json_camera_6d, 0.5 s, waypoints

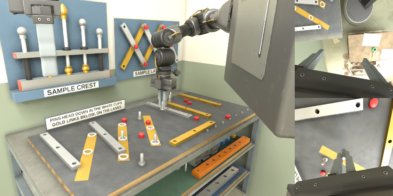R 70 23 1004, -1 95 30, 79 20 -58, 11. L -168 -61 373, -1 95 30, 41 28 -87, 110. Camera 433, 1 -95 -30
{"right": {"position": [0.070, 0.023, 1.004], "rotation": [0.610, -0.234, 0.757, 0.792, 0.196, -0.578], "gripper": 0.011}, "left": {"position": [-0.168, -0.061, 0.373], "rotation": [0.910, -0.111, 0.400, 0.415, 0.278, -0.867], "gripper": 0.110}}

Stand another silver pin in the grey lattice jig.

{"right": {"position": [0.015, 0.065, 0.935], "rotation": [0.610, -0.234, 0.757, 0.793, 0.194, -0.578], "gripper": 0.000}, "left": {"position": [-0.170, -0.060, 0.373], "rotation": [0.910, -0.112, 0.399, 0.414, 0.278, -0.867], "gripper": 0.110}}
